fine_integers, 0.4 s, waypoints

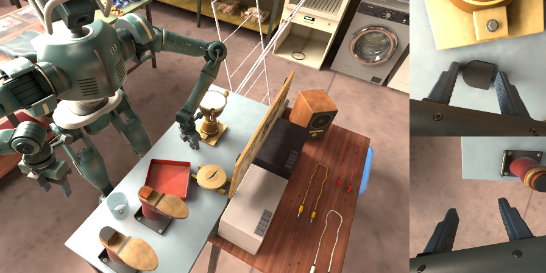R 328 -332 988, 3 -7 -100, 89 45 -1, 55. L 318 256 668, 5 23 -97, 98 -19 0, 50. Base. Camera 885 -382 1697, -41 52 -75, 75 66 4
32770,-33165,98772,16093,26287,-668,5517,31833,25578,66770,-23021,-18992,-2721,5009,0,0,0

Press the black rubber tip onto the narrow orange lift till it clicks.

32756,-33159,98777,16092,26288,-667,5517,31826,25600,66848,-23086,-18976,-2730,2531,2,-4,0
